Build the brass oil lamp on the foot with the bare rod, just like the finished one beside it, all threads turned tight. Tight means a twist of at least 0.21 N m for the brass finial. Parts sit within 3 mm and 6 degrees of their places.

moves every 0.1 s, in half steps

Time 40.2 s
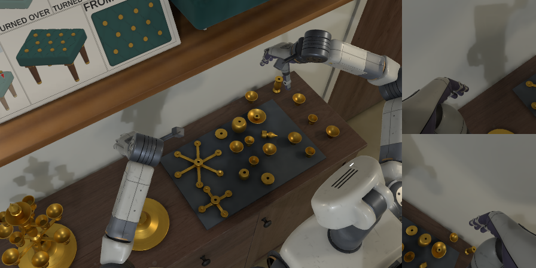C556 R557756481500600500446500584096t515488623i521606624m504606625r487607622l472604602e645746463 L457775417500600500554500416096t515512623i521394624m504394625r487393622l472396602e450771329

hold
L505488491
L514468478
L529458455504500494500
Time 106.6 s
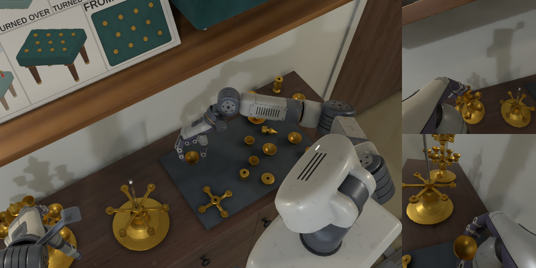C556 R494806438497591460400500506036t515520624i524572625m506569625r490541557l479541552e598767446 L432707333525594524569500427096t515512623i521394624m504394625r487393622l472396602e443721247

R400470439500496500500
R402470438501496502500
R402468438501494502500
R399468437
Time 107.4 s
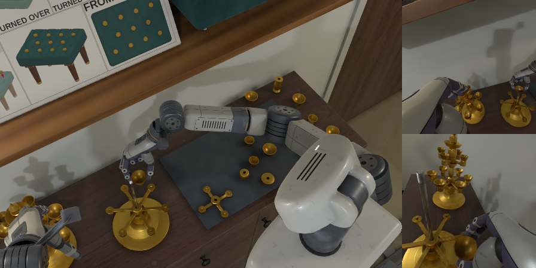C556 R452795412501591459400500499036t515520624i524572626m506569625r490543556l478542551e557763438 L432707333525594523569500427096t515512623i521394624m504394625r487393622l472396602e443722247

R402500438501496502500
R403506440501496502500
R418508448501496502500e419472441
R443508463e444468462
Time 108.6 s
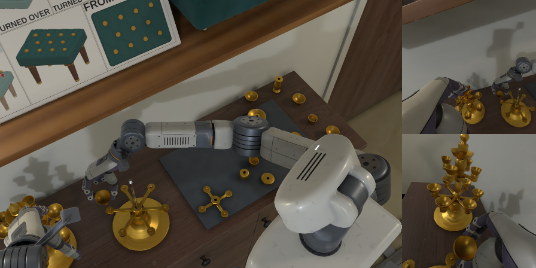C556 R430796397502592460400500495036t515520624i524572626m506569625r490543556l478542551e535756424 L432707333525594524569500427096t515512623i521394624m504394625r487393622l472396602e444721246

R518504474501500502500e517498521
R518508474
R512508483
R505512493
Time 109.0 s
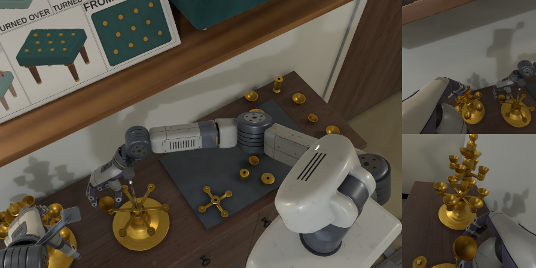C556 R433798392501592460400499495036t515520624i524572626m506569625r490543556l478542551e538756427 L432707333525594524569500427096t515512623i521394624m504394625r487393622l472396602e443722247

R501512497
R500512500
R500508500
R500504500
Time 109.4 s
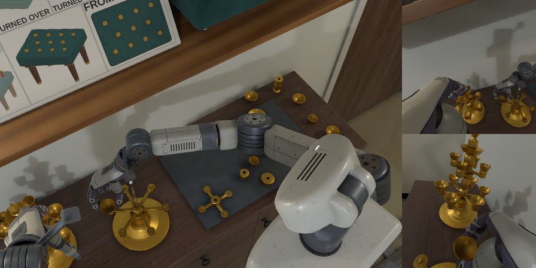C556 R433800392501592460400499495036t515520624i524572626m506569625r490543556l478542551e538758427 L432707333525594524569500427096t515512623i521394624m504394625r487393622l472396602e443722247

hold
hold
R500502500t501506499i500496499m500498499
Rt500499500i500499500m500499500
Rt500498500i500502500m500502500
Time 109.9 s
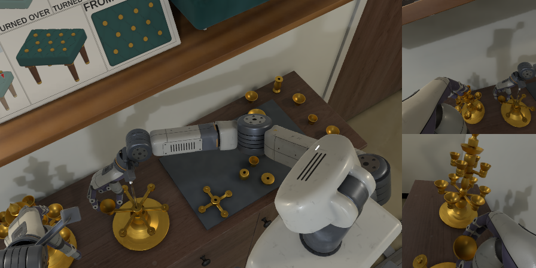C556 R433800392501592460400499495037t515519624i524572626m506569625r490543556l478542551e538758426 L432707333525594524569500427096t515512623i521394624m504394625r487393622l472396602e443722247

Rt500496500i500504500m500505500
Rt500490500i500512500m500514500r500499502l500499501
Rt500490500m500513500r500497503l501497503
Rt500494500r500498506l500499504
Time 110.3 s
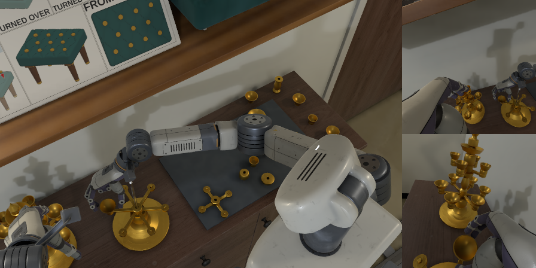C556 R433800392501592460400499495058t515509624i524583626m506582625r490541558l478540553e538758426 L432707333525594524569500427096t515512623i521394624m504394625r487393622l472396602e443722247

Rt500499500r500499504l500499503
Rr500500503l500501504
Rr500500502l501499504
R500492500r500500502l501499504
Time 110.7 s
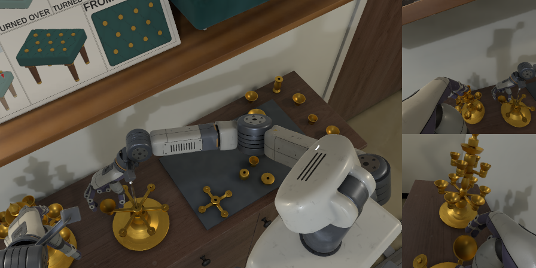C556 R433800392501592460400499495060t514510624i524584626m506584625r490540563l479539558e538758426 L432707333525594524569500427096t515512623i521394624m504394625r487393622l472396602e443722247

R500476500r500500502
R512462506503496501500r500500502
R535458517503490501500r500500502
R563466534503484501500r500500502
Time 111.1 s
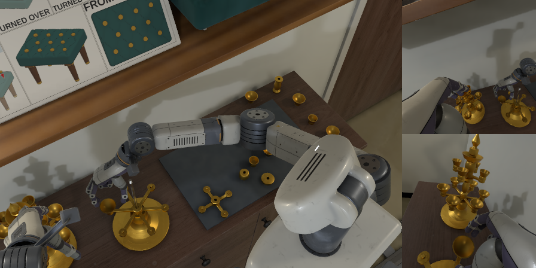C556 R437793394502592462400498491060t515510624i524584626m506584625r490540565l479539559e540756429 L432707333525594524569500427096t515512623i521394624m504394625r487393622l472396602e443722247

R587474547501478502500
R602484556504472503500e579502560
R605492554504470503500e583502553
R604500555503470501500e581504545
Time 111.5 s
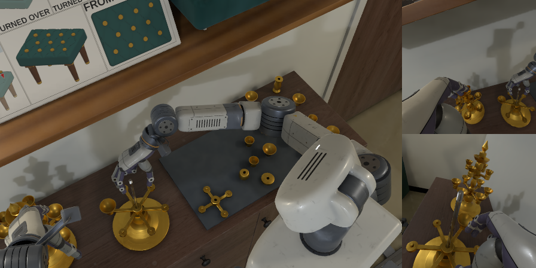C556 R457790404506593465404497474060t515510624i524584626m506584625r490540566l479539559e555756441 L432707333525594524569500427096t515512623i521394624m504394625r487393622l472396602e444721247

R605508552503470501500e582510536
R605516554503470501500e582510532
R606520556503470501500
R605524556503470501500
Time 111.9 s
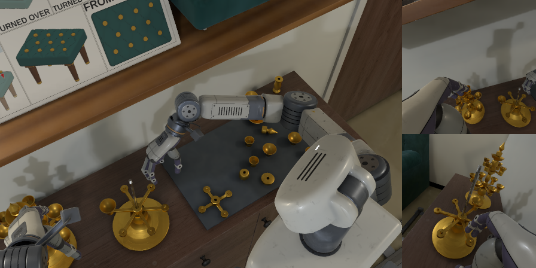C556 R477793415512594469411496455060t515510624i524584626m506584625r490540566l479539559e571758447 L432707333525594524569500427096t515512623i521394624m504394625r487393622l472396602e444722247

R604522555503470501500
R603524553503470501500
R603524553503470501500
R603524553503470501500e571494510
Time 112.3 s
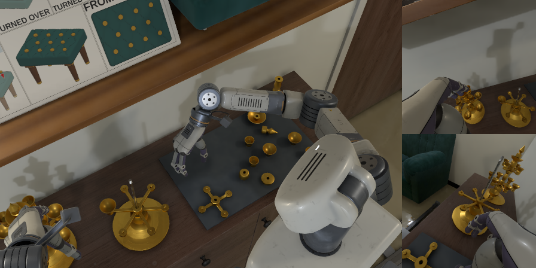C556 R498798426516595474422496438060t515510624i524584626m506584625r490540566l479539559e586759450 L432707333525594524569500427096t515512623i521394624m504394625r487393622l472396602e444722247

R604522555503470501500e571490508
R604522555504470503500e567488506
R605524554504470503500
R605524552504470500500
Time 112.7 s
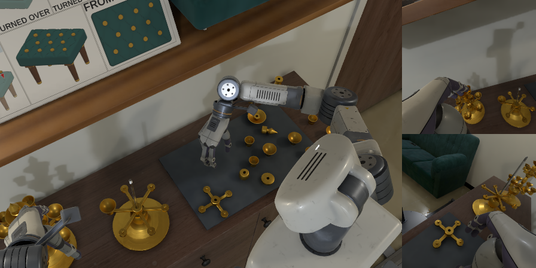C556 R519803437519596480436497423060t515510624i524584626m506584625r490540566l479539559e600757451 L432707333525594524569500427096t515512623i521394624m504394625r487393622l472396602e444721246

R603522553504472500500
R604522555503472501500
R604524555504472503500
R603524553504470503500
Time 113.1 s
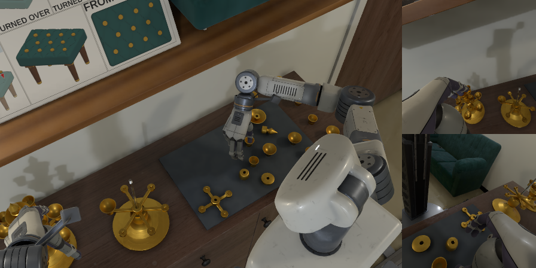C556 R539807447520597486451498413060t515510624i524584626m506584625r490540566l479539559e612755450 L432707333525594524569500427096t515512623i521394624m504394625r487393622l472396602e444721246

R604524555505470502500e549478496
R597526551504472500500
R588530545503476501500
R564536532503482501500
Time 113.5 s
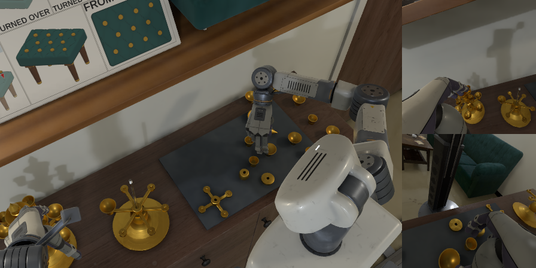C556 R557813457521597492468499405060t515510624i524584626m506584625r490540566l479539559e621752449 L432707333525594524569500427096t515512623i521394624m504394625r487393622l472396602e444721247

R533540518502490499500
R510534506
R500520500
hold
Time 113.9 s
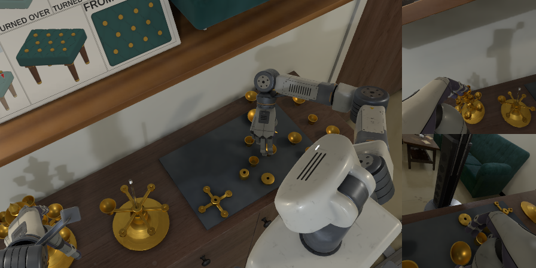C556 R560818459522597494471500404060t515510624i524584626m506584625r490540566l479539559e621753448 L432707333525594524569500427096t515512623i521394624m504394625r487393622l472396602e444721247

hold
hold
R500510500
R499520503
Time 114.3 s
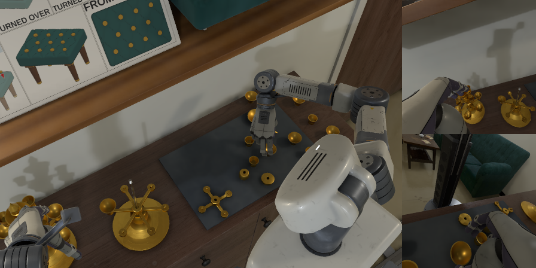C556 R560819459522597494471500404060t515510624i524584626m506584625r490540566l479539559e621754448 L432707333525594524569500427096t515512623i521394624m504394625r487393622l472396602e444721247

R499530503498500501500
R499530503
R500530500
R499524498
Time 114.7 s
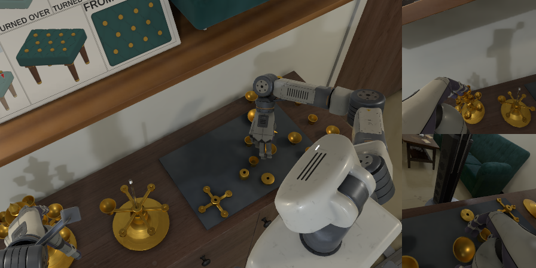C556 R560825459521597493471499404060t515510624i524584626m506584625r490540566l479539559e619756448 L432707333525594524569500427096t515512623i521394624m504394625r487393622l472396602e444721247

R500516500
R500510500
hold
hold
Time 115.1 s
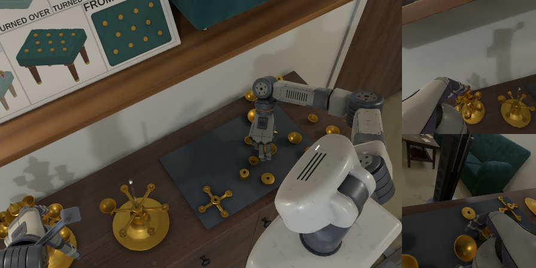C556 R560827459521597493471500404060t515510624i524584626m506584625r490540566l479539559e619757448 L432707333525594524569500427096t515512623i521394624m504394625r487393622l472396602e444721247

hold
Rt500505500i500496500m500495500
hold
Rt500505500m500495500
Rt500504500i500495500m500495500
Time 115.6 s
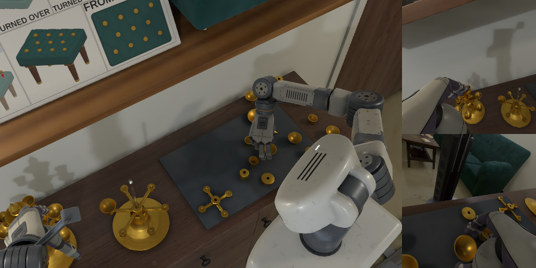C556 R560827459521597493471500404050t515514624i524580626m506579625r490540566l479539559e619757448 L432707333525594524569500427096t515512623i521394624m504394625r487393622l472396602e444721247

Rt500504500i500495500m500495500
Rt500504500i500494500m500495500
Rt500504500i500493500m500495500
Rt500504500i500493500m500495500
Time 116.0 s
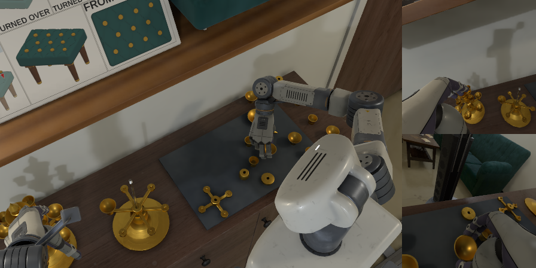C556 R560827459521597493471500404040t515518624i524574626m506572625r490540566l479539559e619757448 L432707333525594524569500427096t515512623i521394624m504394625r487393622l472396602e444721247

Rt500499500i500499499m500495500
Rm500495500
Rt501504499i499495499m500499499
Rt501510499i499493500m500499499r500500498l500500499
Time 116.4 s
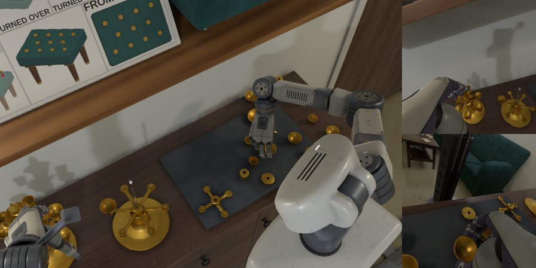C556 R560827459521597493471500404039t515517624i524572625m506570625r490540566l479539559e619757448 L432707333525594524569500427096t515512623i521394624m504394625r487393622l472396602e444721247

Rt501511499r500500497l501500497
Rm500498499
R500494500i499494499m500497499r500500497
R500482500i499493498m500496499r500500497l500500497
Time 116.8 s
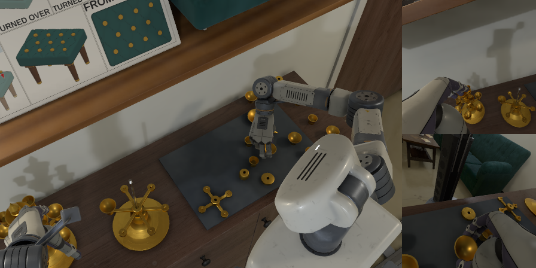C556 R560827459521597493471500404037t515519624i524572626m506571625r490540563l479539557e619757448 L432707333525594524569500427096t515512623i521394624m504394625r487393622l472396602e444721247

R494464496
R484450490500502500500r500500497
R463448473500504500500t500510498r500500497l500501498e495482509
R437456457500508500500t500512498i499493499
